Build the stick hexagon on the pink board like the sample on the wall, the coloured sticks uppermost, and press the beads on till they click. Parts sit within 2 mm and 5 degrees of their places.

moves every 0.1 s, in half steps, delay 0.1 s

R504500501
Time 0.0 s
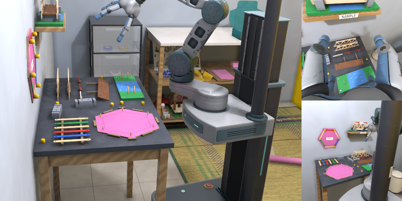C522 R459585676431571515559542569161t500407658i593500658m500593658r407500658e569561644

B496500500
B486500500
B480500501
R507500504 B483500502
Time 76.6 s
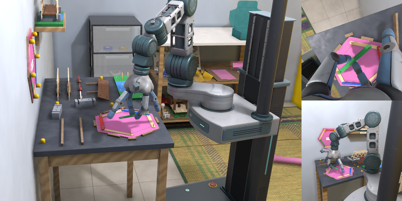C522 R491651577492600495438498578010t500486657i612500648m500515657r388500647e534554635

R535538496505494491500
R523534499504496495500
R515526500501498498500
R508516500
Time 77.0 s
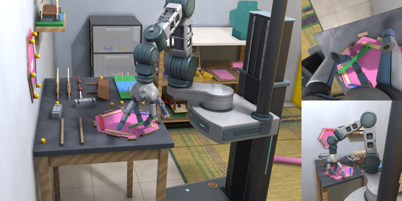C522 R498658577500600500434500575010t500486657i612500648m500515657r388500647e532555630

hold
hold
hold
hold
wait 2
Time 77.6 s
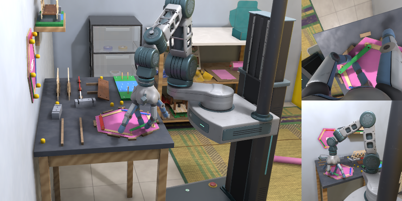C522 R499659577500600500434500575010t500486657i612500648m500515657r388500647e531555629

hold
R503496499497496503500
R503492499494494506500
R503494499
hold
R502502501499500502500
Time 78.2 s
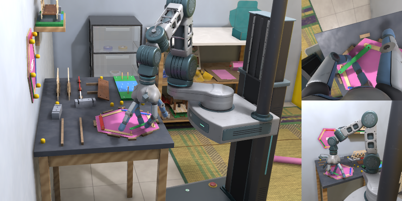C522 R498658576497600497432500573010t500486657i612500648m500515657r388500647e533554632

hold
hold
hold
hold
R502504501500502500500
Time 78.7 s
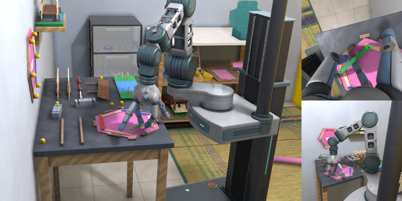C522 R498658576496600497432500573010t500486657i612500648m500515657r388500647e533554632

R502508501
R502510501
R502510501
R502510501
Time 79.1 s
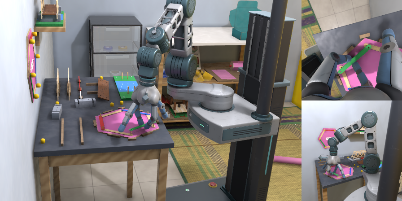C522 R498660576497600497433500574010t500486657i612500648m500515657r388500647e533554631

R504508501
R504508501
R502508501
hold
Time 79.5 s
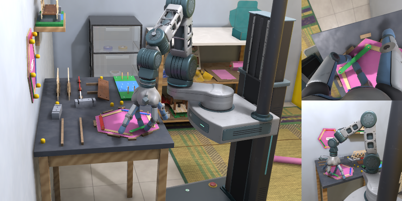C522 R498661576497600497433500574010t500486657i612500648m500515657r388500647e532555630

hold
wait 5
Rt500501499m500498499
Rt500501500m500501500
Rt500498500m500502500
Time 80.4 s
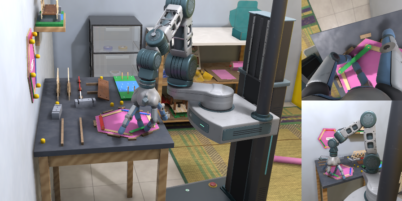C522 R498662576497600497433500574010t500485657i612500648m500515657r388500647e532555630

Rt500497500m500503500
Rt500497500
Ri502500498r498500499
Rt500498500i507500495m500501500r493500495
